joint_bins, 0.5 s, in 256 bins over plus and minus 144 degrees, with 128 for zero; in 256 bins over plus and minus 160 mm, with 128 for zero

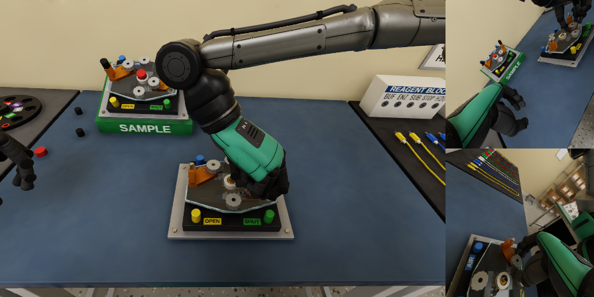R joints 127 32 -112 110 122 -112 -159, 378 -150 80, -3 -2 -100, -62 -79 3, 29, tips 15 25 124, 24 69 125, 6 69 125, -9 40 63, -22 40 56. L joints 41 67 -10 133 82 -82 10, 428 205 109, 0 0 -100, -77 64 0, 21, tips 15 -28 125, 24 -65 126, 6 -64 126, -10 -40 66, -22 -39 60. Torso joints 180. Base. Head -16 32. Camera 176 -24 378, 69 -23 -69, -26 -96 6

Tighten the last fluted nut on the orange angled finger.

129 128 127 127 129 129 129 55 129 131 128 128 126 128 128 126 128 127 128 130 129 127 130 128 128 128 128 128 128 128 57 128 128 128 128 128 128 128 128 128 128 128 128 128 128 128 128 128 128 128 128 128
